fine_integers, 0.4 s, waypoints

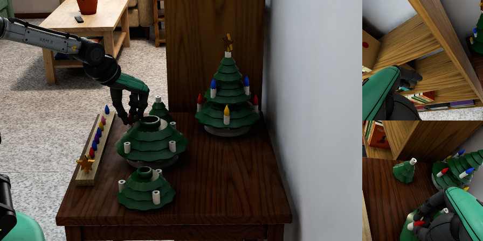R 457 -393 82, 1 -1 -100, 94 35 0, 4, tips 16 36 124, 24 56 126, 6 55 126, -10 42 56, -22 42 51. L 490 -84 323, 0 0 -100, -100 0 0, 96, tips 15 12 123, 21 -106 124, 4 -106 125, -13 -107 122, -28 -104 102. Camera 169 -1526 605, 31 85 -42, 93 -36 -3
45685,-39268,8155,17876,25706,-66,414,1598,3643,12443,2424,5609,12563,606,5504,12561,-1046,4243,5602,-2212,4217,5091,49007,-8438,32283,22217,-22202,-12,9600,1511,1199,12309,2108,-10569,12422,400,-10623,12529,-1252,-10686,12156,-2813,-10440,10220

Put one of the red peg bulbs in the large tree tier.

45650,-39217,8859,17877,25708,-62,1065,1581,3259,12469,2449,5996,12585,605,5881,12580,-1066,4238,5593,-2173,4223,5101,49014,-8427,32279,22221,-22202,-10,9600,1511,1199,12309,2108,-10569,12422,400,-10623,12529,-1252,-10686,12156,-2813,-10440,10220
